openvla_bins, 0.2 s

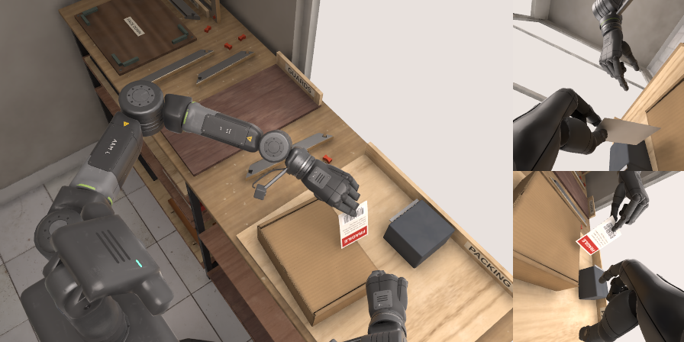R 274 263 1020, 44 27 86, -13 -93 36, 53, tips 15 1 125, 15 93 125, 6 43 74, -9 40 66, -22 39 60. L 209 88 1078, 66 49 56, -46 -33 83, 0, tips 15 -41 123, 17 -52 125, 7 -45 64, -10 -43 57, -22 -41 51. Base. Camera 1158, 0 -55 -83

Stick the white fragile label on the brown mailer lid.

128 128 128 128 128 128 140 128 128 128 128 128 128 128 128 128 128 128 128 128 128 128 99 143 117 129 132 133 0 128 127 128 128 129 128 128 128 128 127 127 128 128 128 128 128 128 128
